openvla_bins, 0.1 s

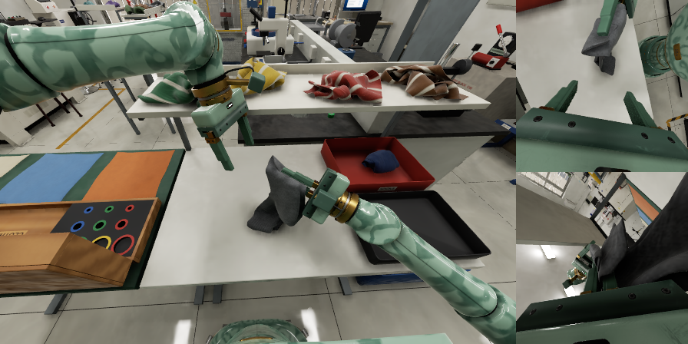R 64 6 399, -85 -48 24, -40 86 31, 5. L -43 -46 395, 28 74 61, -44 66 -61, 85. Base. Head -3 48. Camera 506, 0 -67 -74

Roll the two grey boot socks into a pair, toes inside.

128 128 129 128 128 126 0 128 128 128 128 128 128 196 128 128 128 128 128
